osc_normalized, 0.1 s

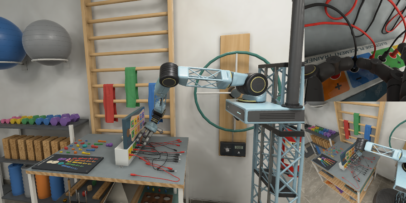R 767 -183 865, 46 37 -81, 0 91 42, 4, tips 0 -15 158, 30 94 176, 0 12 161, -30 94 177. Camera 542 1211 1394, 10 -98 -15, -99 -10 -4

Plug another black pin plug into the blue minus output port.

[0.006, 0.000, -0.002, 0.000, 0.000, 0.000, 1.00, 0.000, 0.000, 0.000, 0.000, 0.000, 0.000, 0.000, 0.000, 0.000, 0.000, 0.000, 0.000]
